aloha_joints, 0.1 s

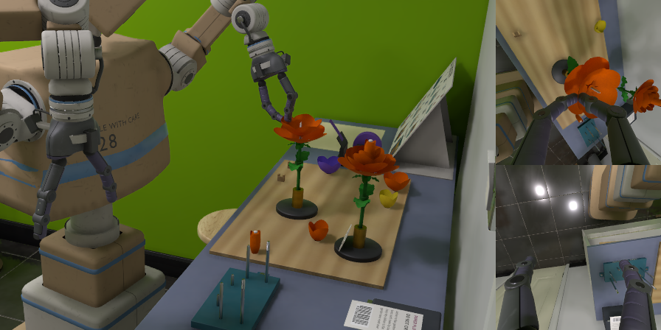R joints 164 40 -137 108 -84 47 48, 332 -364 235, 0 0 -100, 0 100 0, 126, tips 0 -74 146, 0 74 147. L joints 160 44 -113 135 -72 23 -6, 361 264 234, 45 -3 -89, 89 -11 45, 0, tips 0 7 146, 0 -7 146. Torso joints 386. Base. Camera 963 -981 651, -45 81 -36, 87 50 4
[2.785, 0.767, -1.970, 2.361, -1.258, 0.407, -0.112, 0.00, 0.000, 0.007, 0.146, 0.000, -0.007, 0.146, 2.854, 0.695, -2.399, 1.880, -1.466, 0.824, 0.840, 1.00, 0.000, -0.074, 0.146, 0.000, 0.074, 0.147, 0.386, 0.000, 0.000, 0.000]

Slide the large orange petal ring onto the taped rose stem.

[2.772, 0.775, -1.973, 2.378, -1.254, 0.387, -0.103, 0.00, 0.000, 0.000, 0.142, 0.000, 0.005, 0.141, 2.855, 0.696, -2.399, 1.881, -1.466, 0.824, 0.841, 1.00, 0.000, -0.074, 0.146, 0.000, 0.074, 0.147, 0.386, 0.000, 0.000, 0.000]
